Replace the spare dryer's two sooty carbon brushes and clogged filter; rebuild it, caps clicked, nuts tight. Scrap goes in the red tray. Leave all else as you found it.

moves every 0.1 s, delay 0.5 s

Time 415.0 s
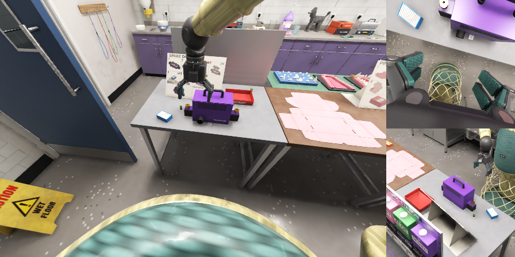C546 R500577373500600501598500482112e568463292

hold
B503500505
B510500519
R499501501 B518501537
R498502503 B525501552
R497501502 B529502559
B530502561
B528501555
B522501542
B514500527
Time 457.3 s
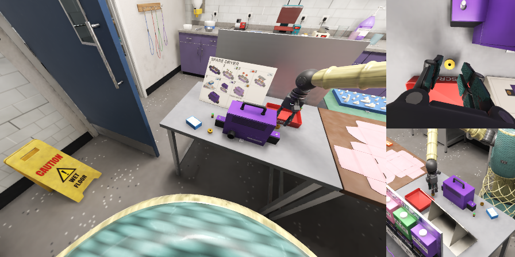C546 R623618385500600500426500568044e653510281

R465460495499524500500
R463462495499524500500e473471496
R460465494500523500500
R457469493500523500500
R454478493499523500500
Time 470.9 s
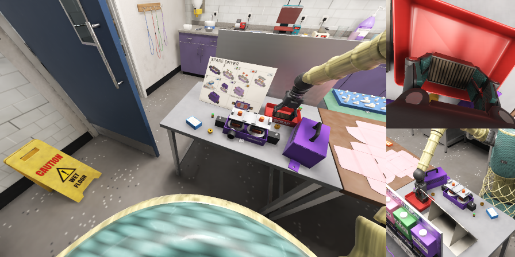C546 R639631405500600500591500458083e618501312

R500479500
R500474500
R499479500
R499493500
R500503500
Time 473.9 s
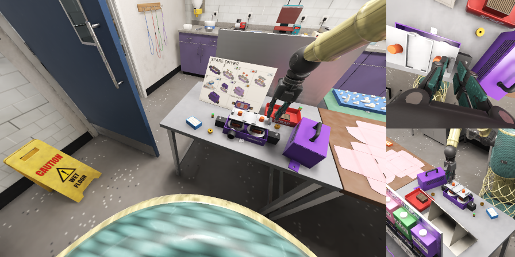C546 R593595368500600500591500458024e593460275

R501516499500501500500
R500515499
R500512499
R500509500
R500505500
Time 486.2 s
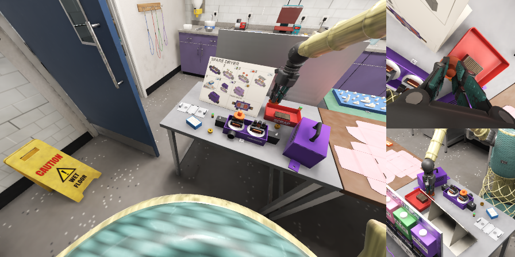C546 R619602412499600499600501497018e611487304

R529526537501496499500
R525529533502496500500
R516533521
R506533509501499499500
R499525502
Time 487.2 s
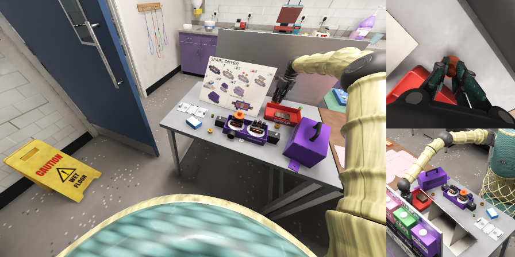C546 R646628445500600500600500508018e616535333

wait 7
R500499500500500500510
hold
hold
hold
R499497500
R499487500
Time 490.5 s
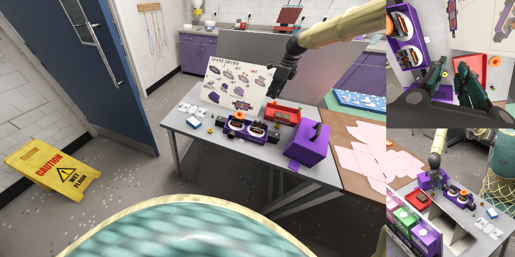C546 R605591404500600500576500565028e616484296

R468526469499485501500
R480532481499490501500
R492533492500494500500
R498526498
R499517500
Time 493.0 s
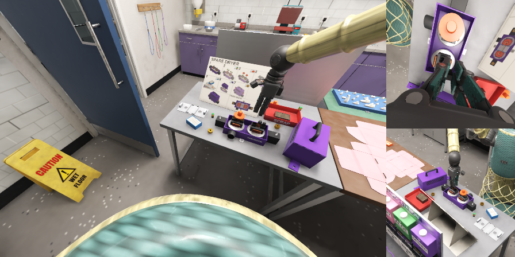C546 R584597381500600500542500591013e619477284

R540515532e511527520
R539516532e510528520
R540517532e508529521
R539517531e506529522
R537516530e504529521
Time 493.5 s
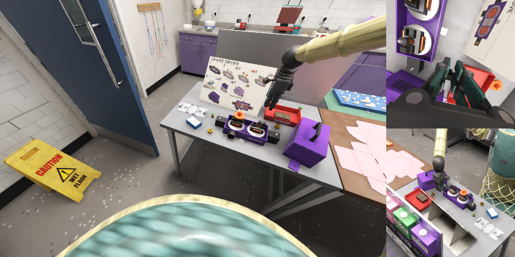C546 R606602398499600499542501591013e626488292

R533514527e503528520
R525511521
R517508514
R508503507
hold
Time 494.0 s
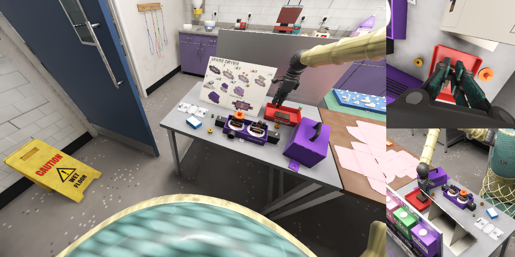C546 R627611415499600499542501591013e631504304

R499499500
R499499500500501500500
hold
R499501500
R499509501
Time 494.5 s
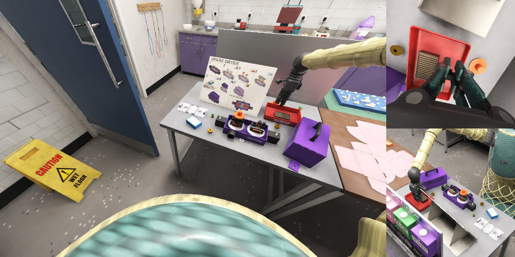C546 R638615423500600500542500591013e632514311

R499518502
R499523502
R499523501
R499518500
R499513500
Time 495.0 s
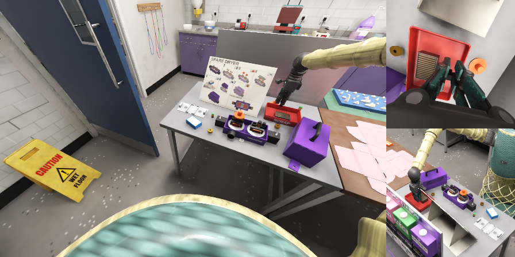C546 R638616424500600500543500590013e632514311

R499506500
hold
hold
R500501500500500500521
hold
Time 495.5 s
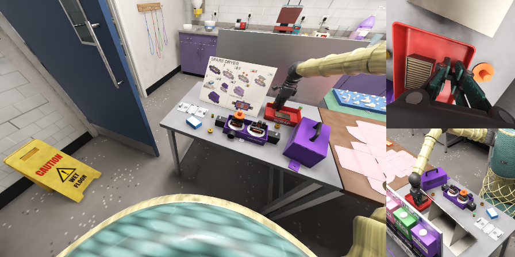C546 R637627424500600500543500590013e631519315

hold
hold
hold
hold
R499494500
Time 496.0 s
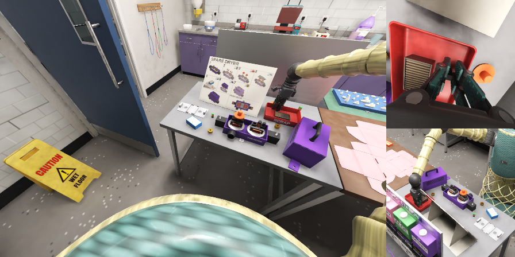C546 R637628424500600500543500590018e631520315

R499485500
R505476500
R514472502
R527478504
R539489506e510514500
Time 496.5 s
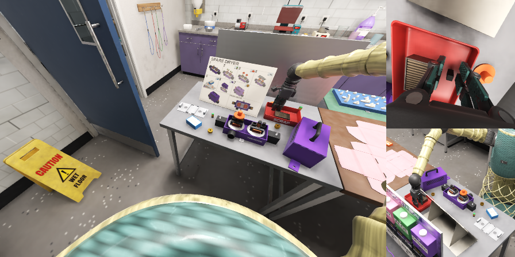C546 R637628424500600500543500590034e631520315

R547497507e512523504
R550501507
R547501507
R543501507
R535502505
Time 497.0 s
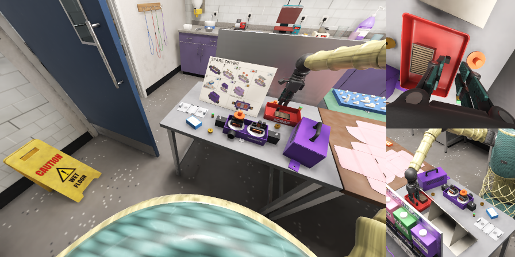C546 R646616426500600500543500590034e632518313

R525502504
R514501502
R505499501
hold
hold
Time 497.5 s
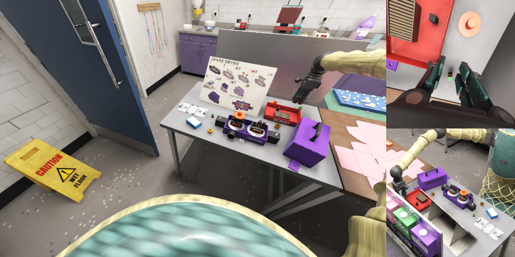C546 R671617429499600500543500590034e636531317

hold
R500506497500490500500
R501514494500481500500
R501520493500480500500
R501521494500484500500
R500517497500490500500
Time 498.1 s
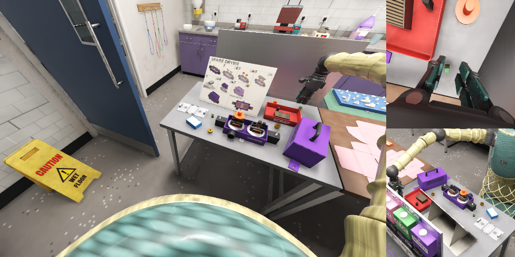C546 R676617430500600500543500590034e636536319

R499512499
R499507500
hold
hold
hold
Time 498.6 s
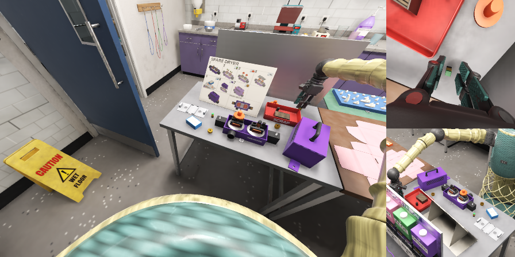C546 R677625428500600500518500598034e639538317

hold
R499499500500500500472
hold
hold
hold
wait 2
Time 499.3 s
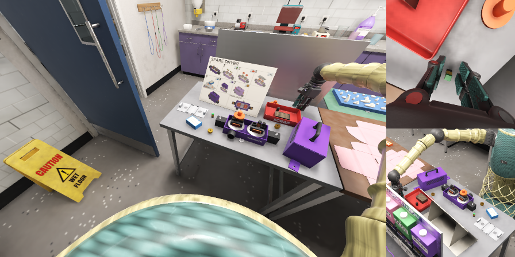C546 R677629428500600500514500599034e639540317

R500497500
R500488500
R498477499
R489468494500501500500e503478488
R478464489500502500500
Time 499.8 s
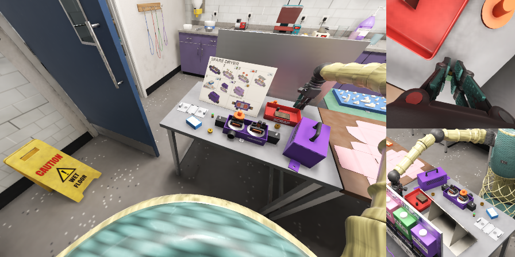C546 R677629428500600500514500599013e639540318

R467468483500503500500
R458475479500504500500
R454481476499504500500
R453484475499504501500
R453486476499504501500e498470478
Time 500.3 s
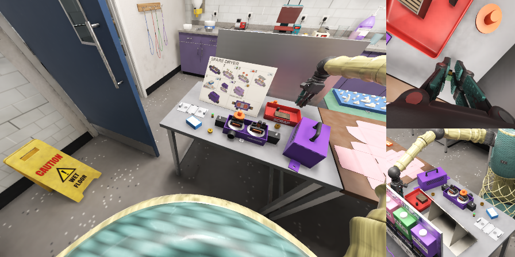C546 R674619426500600500515500599013e640535315

R453486476499504501500e497472480
R453487475499504500500e494472481
R452488475499504500500
R452489476499504501500
R452490476500504501500
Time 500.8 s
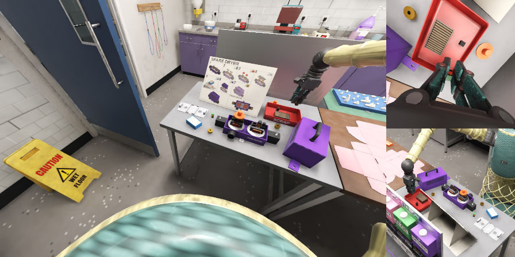C546 R652608414500600501522499597013e640513302

R452491475500503500500
R452491475499503500500
R452492476499504501500e486480490
R452493476499504501500e486481490
R452494475499504500500e483480492
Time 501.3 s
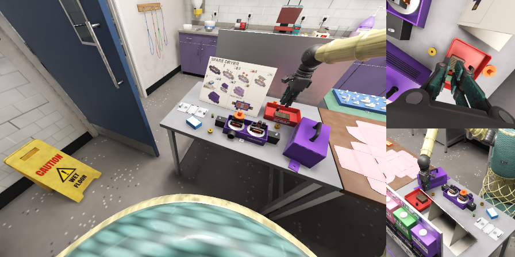C546 R627601401500600500529500596013e637498292

R452495476500504500500
R451498476500504501500
R454502477499504501500
R465512482
R476521488500502500500
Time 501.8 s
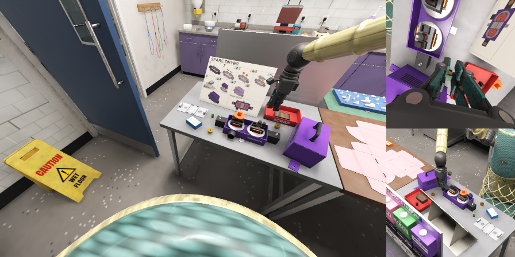C546 R601597388500600500536500593013e628485285

R488523494
R496517498
R500509500
hold
hold
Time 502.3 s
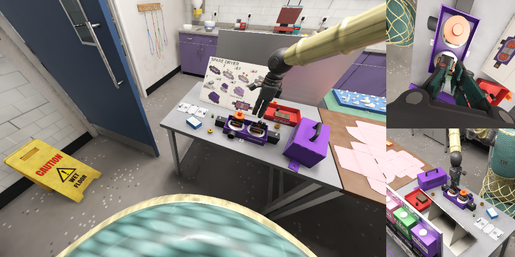C546 R579600376500600500541500591013e618476284

hold
R500500500
R500503501
R499505501
R499505500
R500504500
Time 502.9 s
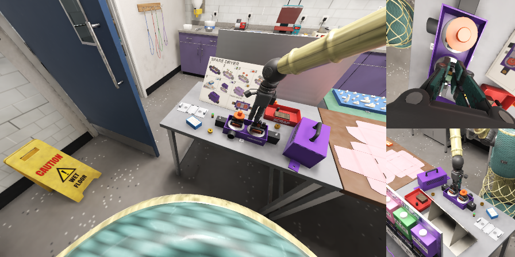C546 R577606375500600500542500591013e615477287

R500504500
R500505500
R500506500
R500505500
R500504500
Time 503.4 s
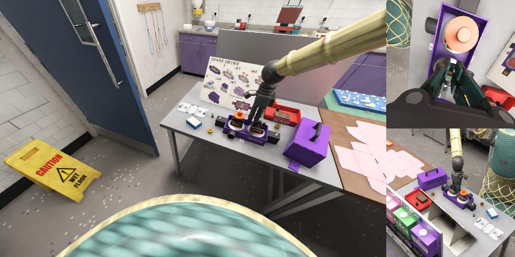C546 R577608376500600500542500591013e615477288

R500505500
R500505500
R500506500
hold
R500500501
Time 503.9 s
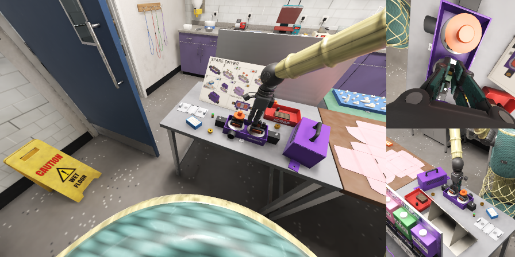C546 R577611376500600500542500591013e615478290

hold
hold
hold
hold
R500500500500500500515
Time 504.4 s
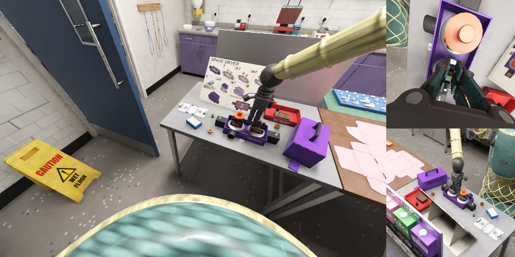C546 R577612376501600500542499591013e614478290

hold
hold
hold
R500496500
R500486500
R503477498
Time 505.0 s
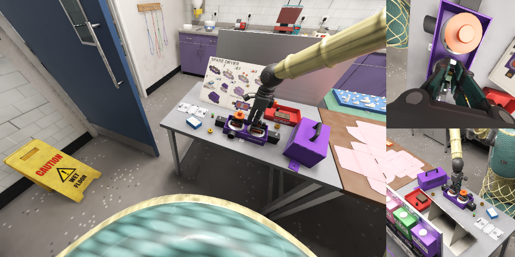C546 R577611376500600500542500591014e614478290

R513471493
R526476488
R537491483
R536508483e524506481
R522522489e515508497
